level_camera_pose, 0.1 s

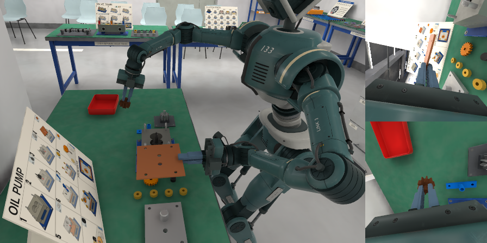R -227 497 988, -28 96 1, 95 27 14, 11. L 20 494 587, -99 1 -13, 1 100 -1, 4. Base. Camera 638, 2 52 85, 100 -4 0
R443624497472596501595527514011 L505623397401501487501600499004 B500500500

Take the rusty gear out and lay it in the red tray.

R435626508465594501593534514000 L505623397401499487499600499000
